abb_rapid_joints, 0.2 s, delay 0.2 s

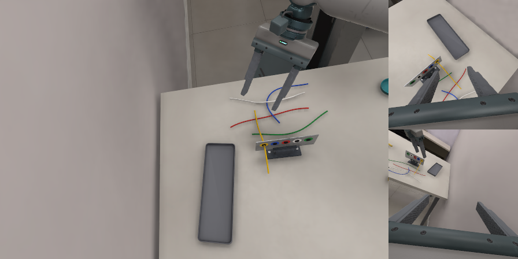R joints 41 27 -19 131 -108 79 -23, 556 -42 298, 38 83 -40, 90 -23 37, 128. L joints -29 88 27 144 -124 87 97, 445 492 164, 45 27 -85, 67 -74 12, 76. Torso joints 666. Camera 599 837 728, 5 -48 -87, -95 24 -18
T_ROB_R: MoveAbsJ [40.9,27.3,-18.5,131.0,-108.1,79.3,-23.5], vmax, fine, tool0;
T_ROB_R: g_MoveTo 128.0;
T_ROB_L: MoveAbsJ [-29.4,88.1,27.2,143.5,-124.4,86.7,97.5], vmax, fine, tool0;
T_ROB_L: g_MoveTo 76.0;
Set_torso [666.4];

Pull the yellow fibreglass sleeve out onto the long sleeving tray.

T_ROB_L: MoveAbsJ [-52.1,114.7,29.5,142.9,-127.4,86.7,139.8], vmax, fine, tool0;
T_ROB_L: g_MoveTo 64.0;
